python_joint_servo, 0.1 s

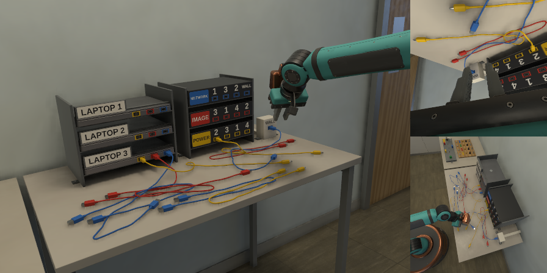R joints -19 -13 114 -27 49 46, 629 113 174, 60 -15 -78, 25 97 0, 24. Camera -329 789 471, 88 -37 -30, -40 -92 -5
arm.servo_j([-0.328, -0.228, 1.989, -0.472, 0.848, 0.801])
arm.gripper.move(0.024)

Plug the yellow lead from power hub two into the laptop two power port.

arm.servo_j([-0.325, -0.234, 1.988, -0.471, 0.872, 0.810])
